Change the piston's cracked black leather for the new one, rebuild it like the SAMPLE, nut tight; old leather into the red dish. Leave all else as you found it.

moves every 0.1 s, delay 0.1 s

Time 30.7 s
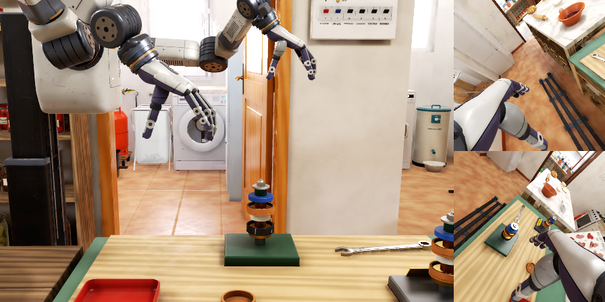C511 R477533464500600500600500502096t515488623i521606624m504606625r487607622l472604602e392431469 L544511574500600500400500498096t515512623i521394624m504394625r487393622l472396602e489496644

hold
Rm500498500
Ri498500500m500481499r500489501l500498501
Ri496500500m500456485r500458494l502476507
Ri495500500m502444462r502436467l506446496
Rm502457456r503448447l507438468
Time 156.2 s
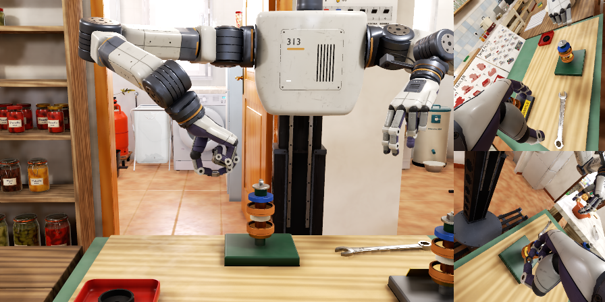C511 R496558481499600500589501545005t518532606i518560608m506544563r490543556l478542551e425488530 L590542484500600500569500572077t515499624i524407626m506407626r490459566l479461559e685511527

R534494498501444500500e549498444
R532498497501445500500e554496449
R531502498500445500500e556499455
R530501497500445500500e556497462
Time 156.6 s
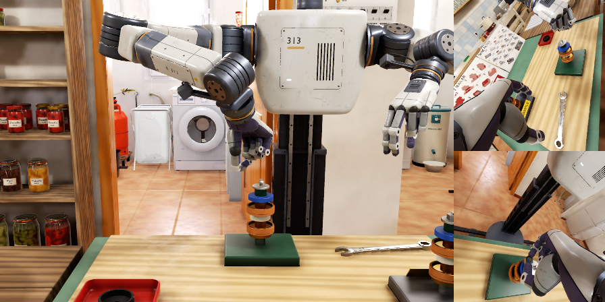C511 R510556480500600500533500594005t518532606i518560608m506544563r490543556l478542551e444487508 L590543484500600500569500572077t515499624i524407626m506407626r490459566l479461559e685510527

R524504498500445500500e549499471
R514509499500445500500e543500478
R506508500500445500500e531499486
R501504500500445500500e523493491
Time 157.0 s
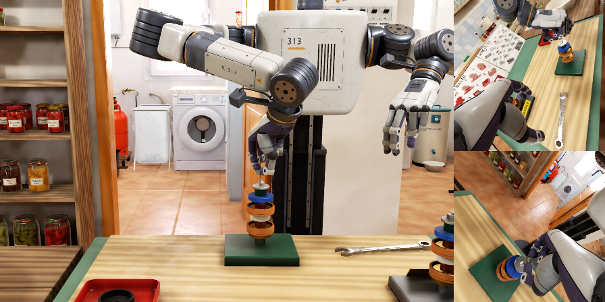C511 R518558480500600500459500591005t518532606i518560608m506544563r490543556l478542551e463487495 L590542484500600500569500572077t515499624i524407626m506407626r490459566l479461559e685510527

R500501500500450500500e521479494
R500500500500461500500
R500500500500475500500
R500500501
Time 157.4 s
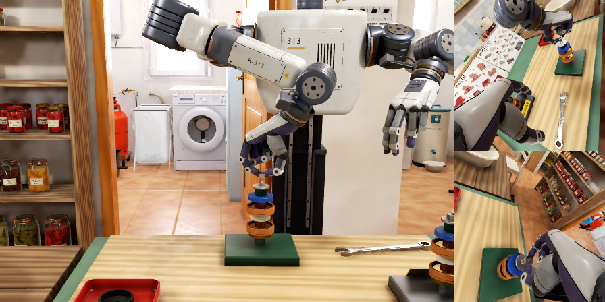C511 R518559480500600500414500550005t518532606i518560608m506544563r490543556l478542551e471481492 L590542484500600500569500572077t515499624i524407626m506407626r490459566l479461559e685510527

hold
hold
hold
hold
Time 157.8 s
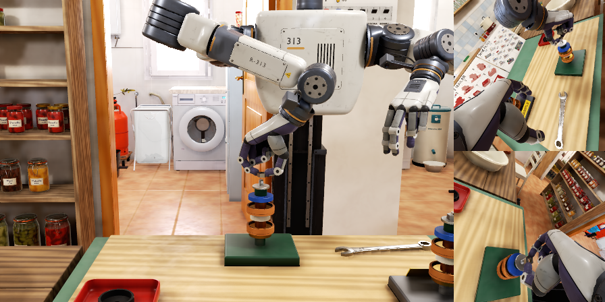C511 R518559480500600500411500546005t518532606i518560608m506544563r490543556l478542551e472481492 L590542484500600500569500572077t515499624i524407626m506407626r490459566l479461559e685510527

R500502500
R499503499
R498504499
R499503500
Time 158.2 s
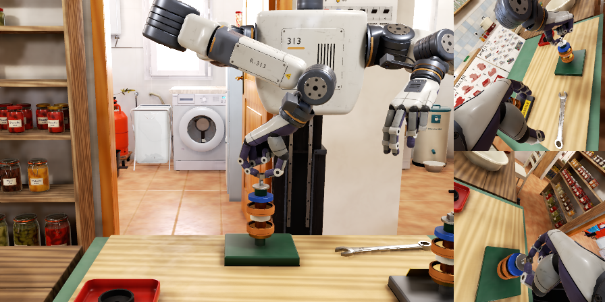C511 R518559479500600500411500546005t518532606i518560608m506544563r490543556l478542551e472481492 L590542484500600500569500572077t515499624i524407626m506407626r490459566l479461559e685510527

R500504501
R500504500
R500505500
R500505500
